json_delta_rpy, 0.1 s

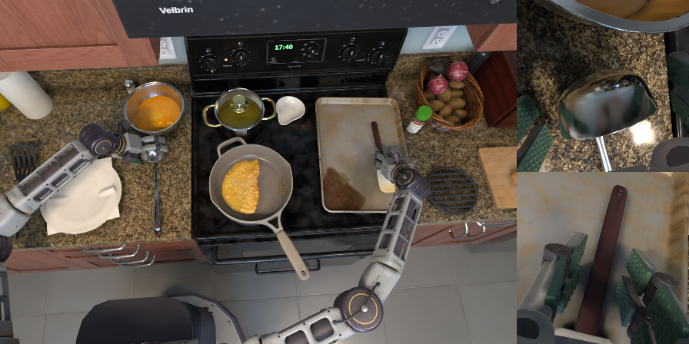R 655 -823 49, 75 0 -66, 2 -100 1, 42. L 716 -15 46, 22 -46 -86, 13 -86 49, 112. Camera 148 -328 1179, 38 -4 -92, -7 -100 2

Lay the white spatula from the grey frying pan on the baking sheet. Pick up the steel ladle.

{}
